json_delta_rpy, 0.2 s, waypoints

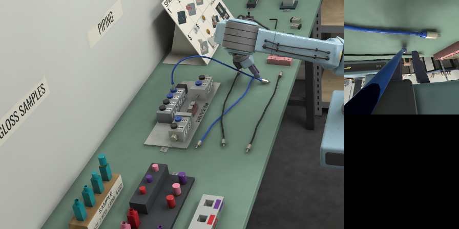R 453 -156 847, -42 -13 -90, 31 -95 0, 21. Base. Camera -4 1584 1901, 35 -76 -55, -93 -33 -15

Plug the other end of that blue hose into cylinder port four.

{"arm": {"position": {"x": -7.5, "y": -1.6, "z": -13.0}, "rotation": {"roll": 0.3, "pitch": -0.4, "yaw": 0.5}}, "base": {"forward": 0.0, "left": 0.4, "turn_left": 0.0}}
